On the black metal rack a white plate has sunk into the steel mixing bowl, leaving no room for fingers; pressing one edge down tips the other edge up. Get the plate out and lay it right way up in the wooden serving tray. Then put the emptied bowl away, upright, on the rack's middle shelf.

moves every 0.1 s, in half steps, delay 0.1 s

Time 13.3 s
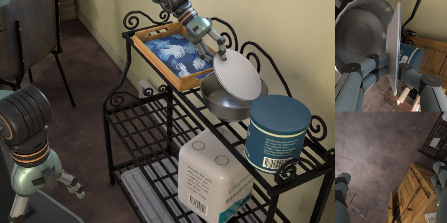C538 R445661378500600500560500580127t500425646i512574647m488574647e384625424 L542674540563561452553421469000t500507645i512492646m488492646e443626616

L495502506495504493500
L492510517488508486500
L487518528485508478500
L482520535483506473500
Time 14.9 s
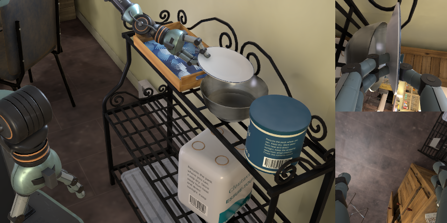C538 R445661378500600500560500580127t500425646i512574647m488574647e384625424 L530683556587521456519402492000t500508645i512492646m488492646e426629624

L456506523498464490500
L460504522498464493500
L464502520498464496500
L467502519500466497500
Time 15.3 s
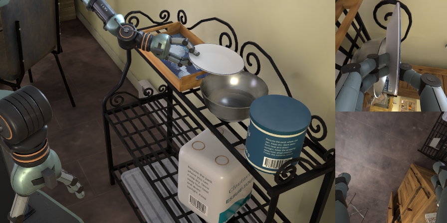C538 R445661378500600500560500580127t500425646i512574647m488574647e384625424 L522685562597516480516401498000t500508645i512492646m488492646e415637621

L469502519500466497500
L471500520498464499500
L474500520499464502500
L475500518499464502500
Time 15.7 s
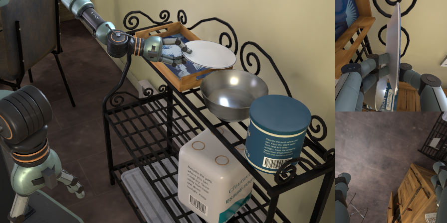C538 R445661378500600500560500580127t500425646i512574647m488574647e384625424 L517686567599516505516401502000t500508645i512492646m488492646e406645615

L477500520499464502500
L478498521499464502500
L481498521499464504500
L484500520499466504500
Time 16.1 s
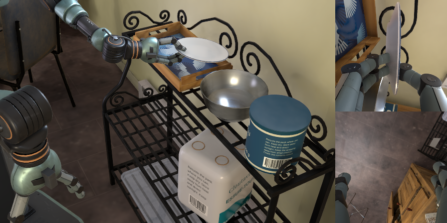C538 R445661378500600500560500580127t500425646i512574647m488574647e384625424 L512687572594519530518402507000t500508645i512492646m488492646e401652607

L485500522498466503500
L487500523498464503500
L487500523496464505500
L488500524496466505500
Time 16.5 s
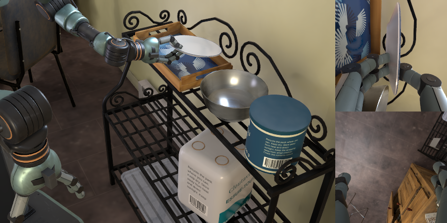C538 R445661378500600500560500580127t500425646i512574647m488574647e384625424 L510688577582523552519403514000t500508645i512492646m488492646e402657599

L491500524498466503500
L494502523498464503500
L496502525496464505500
L498502524498468503500
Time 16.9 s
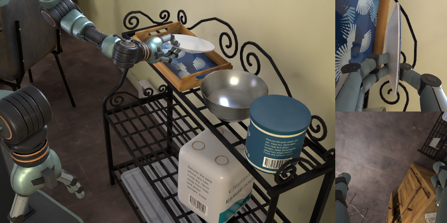C538 R445661378500600500560500580127t500425646i512574647m488574647e384625424 L508689582566528570518404522000t500508645i512492646m488492646e407659592

L498500522499472502500
L497498513497484500500
L496496505498494499500
hold
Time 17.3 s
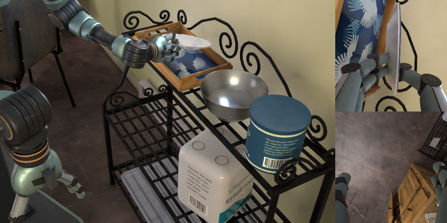C538 R445661378500600500560500580127t500425646i512574647m488574647e384625424 L508690586554531579516405527000t500508645i512492646m488492646e414660588

L496496499503500500500
hold
hold
L503498505500486500500
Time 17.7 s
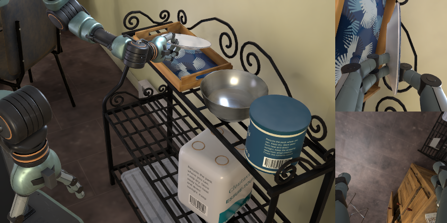C538 R445661378500600500560500580127t500425646i512574647m488574647e384625424 L508690586553531579516405526000t500508645i512492646m488492646e414660588

L507498513499474502500
L510496516497466500500
L509498515497464500500
L507500516499464502500
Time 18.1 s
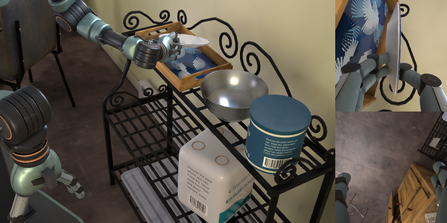C538 R445661378500600500560500580127t500425646i512574647m488574647e384625424 L509690589537533587512405530000t500508645i512492646m488492646e421660584

L508502519499464502500
L508508522497464500500
L506516525497466500500
L505524532497466500500t500475485i500517493m500518492
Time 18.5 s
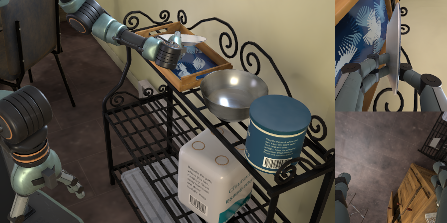C538 R445661378500600500560500580127t500425646i512574647m488574647e384625424 L511692593513535593505406535000t500508645i512492646m488492646e433657577

L502528542494464501500
L498526557492466501500
L494526565486470504500t500481489i500513494m500514494
L495530545483480502500t500493497i500505498m500505498
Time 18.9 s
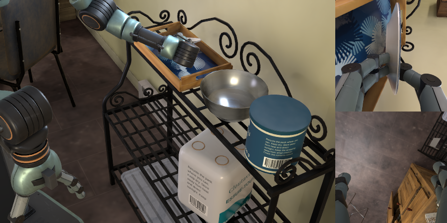C538 R445661378500600500560500580127t500425646i512574647m488574647e384625424 L511699603490539591497408539000t500508645i512492646m488492646e444652574

L495532519478490498500t500501500i500499500m500499500
L496526502473498496500t500502500i500498500m500498500
L496516499467500494500t500503500i500497500m500497500
L497510498462500493500t500504500i500496500m500496500
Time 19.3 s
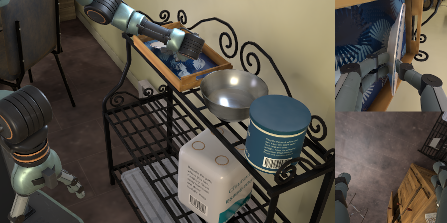C538 R445661378500600500560500580127t500425646i512574647m488574647e384625424 L511706607484555582493416554003t500510645i512490646m488490646e447648578

L496510499462498493500t500510500i500489500m500490500
L497512500464498494500t500509500i500489500m500489500
L501514498467506497500t500507500i500489500m500490500
L511510493476542504500m500493499
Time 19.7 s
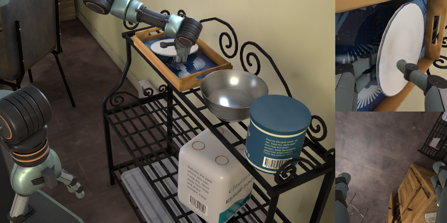C538 R445661378500600500560500580127t500425646i512574647m488574647e384625424 L511709607487575565489434574022t500519645i512479647m488479647e445646590

L519504489488580506500
L519502489496598502500t500501500i500500499m500501500
L515500494496598492500i500502499m500504500
L502498501486560466500i500504499m500505501
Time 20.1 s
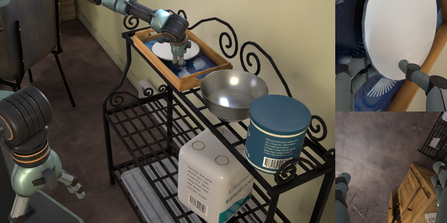C538 R445661378500600500560500580127t500425646i512574647m488574647e384625424 L516711604519580557533440573029t500521645i512474647m488475646e437643603

L489494507473522445500i500505499m500504500
L479496501472484449500i500505499
L476498491488446477500i500504500
L480500484501418506500m500503500
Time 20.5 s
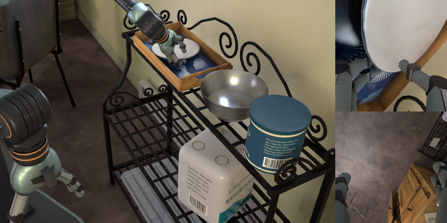C538 R445660379500600500560500580127t500425646i512574647m488574647e384625424 L514711605548576544520441578026t500521645i512478646m488478647e428630622

L482502478504412527500
L485504478501416537500
L492504481498442537500m500500499
L501504486495474535500m500499500
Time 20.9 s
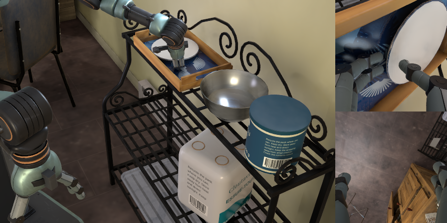C538 R446661378500600500560500580127t500425646i512574647m488574647e384624424 L510712601501579561484440578024t500521645i512479646m488481647e436646600

L504502485496496525500m500499500
L506496479
L504496483
hold
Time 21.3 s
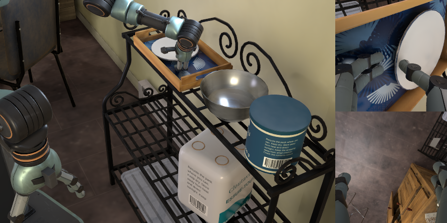C538 R445661378500600500560500580127t500425646i512574647m488574647e384625424 L512713598487580559489440579024t500521645i512480646m488481646e445646588

hold
hold
hold
hold
hold
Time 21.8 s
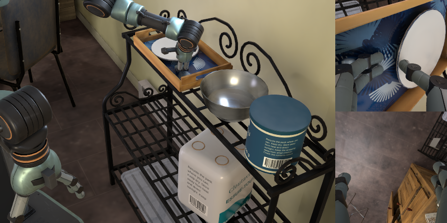C538 R445661378500600500560500580127t500425646i512574647m488574647e384625424 L512713597487580559489440579024t500521645i512480646m488480647e446647587

L498498503
hold
hold
hold
L498472496500502500500
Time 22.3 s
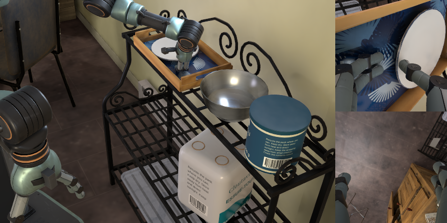C538 R445661378500600500560500580127t500425646i512574647m488574647e384625424 L512713597487580559489440579024t500521645i512480646m488480646e446647587

L500446487500506500500
L508436468498518499500
L511444448498528499500
L513450436498534499500
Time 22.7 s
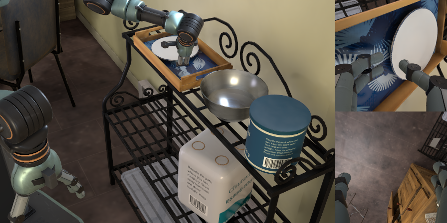C538 R445661378500600500560500580127t500425646i512574647m488574647e384625424 L513705594491580559493440580024t500521645i512480646m488480647e445646590

L512454430500536500500
L508460432500536500500
L507466434497536500500
L503470436497536500500
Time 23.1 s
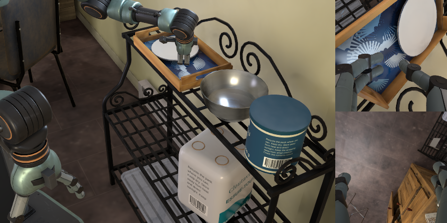C538 R445661378500600500560500580127t500425646i512574647m488574647e384625424 L517696581507580559513441579024t500521645i512480646m488480647e443648586

R496498502 L501474434498534499500
L500478433498534499500
L500482433498536499500
L498486435500536497500
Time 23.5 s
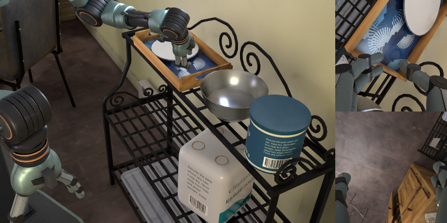C538 R445661378500600500560500580127t500425646i512574647m488574647e384625424 L518691566521581554533442574024t500521645i512480646m488480647e440652580

L498488432500536497500
L498488435498536499500
L500490433498536499500
L501492434500536497500
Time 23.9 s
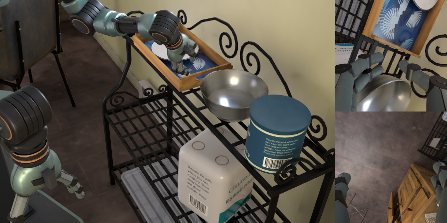C538 R445661378500600500560500580127t500425646i512574647m488574647e384625424 L519688552536581546551442564024t500521645i512480646m488480647e436656573

L501494434500536497500
L503494436501536498500
L506496435501536498500
L510498436500536497500
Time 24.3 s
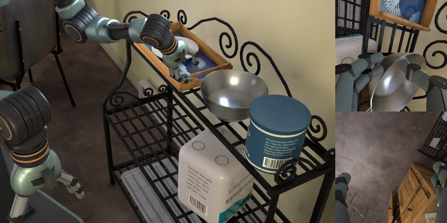C538 R445661378500600500560500580127t500425646i512574647m488574647e384625424 L520687538547581535565441548024t500521645i512480646m488480647e431659565

L514502437501536496500
L518504445501532496500
L518504455501528496500
L511502473501518498500
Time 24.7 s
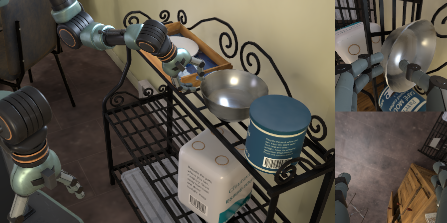C538 R445661378500600500560500580127t500425646i512574647m488574647e384625424 L523688525556579523573439530024t500521645i512480646m488480647e429660559

hold
L500498500
hold
L499500502
L505512504498500499500
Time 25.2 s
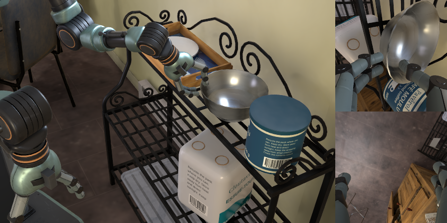C538 R445661378500600500560500580127t500425646i512574647m488574647e384625424 L525688521558579519575439524024t500521645i512480646m488480647e429660557

L511526506
L515532507
L515532504
L515530504
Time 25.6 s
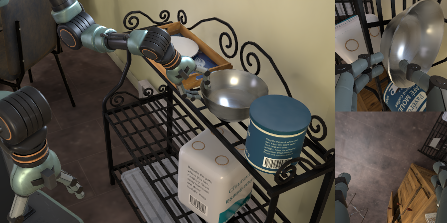C538 R445661378500600500560500580127t500425646i512574647m488574647e384625424 L527693522559579519575438524024t500521645i512480646m488480647e430660558

L512526504t500496500i500503500m500504500
L506516505t500495500i500504500m500505500
Lt500495500m500505500
L499500502t500495500i500504500m500505500
